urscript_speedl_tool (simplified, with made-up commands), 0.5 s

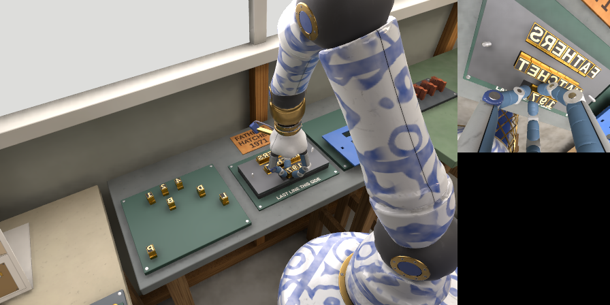R 114 632 578, 8 100 4, 89 -9 44, 16, tips 0 -14 146, 15 7 146, -16 8 146. Base. Camera 665, -4 69 72, 100 6 0

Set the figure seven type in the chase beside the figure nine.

speedl(in_tool([0.000, 0.000, 0.000, 0.00, 0.00, 0.00]), a=5)
rq_move(211)
set_thumb([0.000, -0.006, 0.000])
set_index([0.008, 0.005, 0.000])
set_middle([-0.004, 0.004, 0.001])
set_base([0.000, 0.000, 0.000])
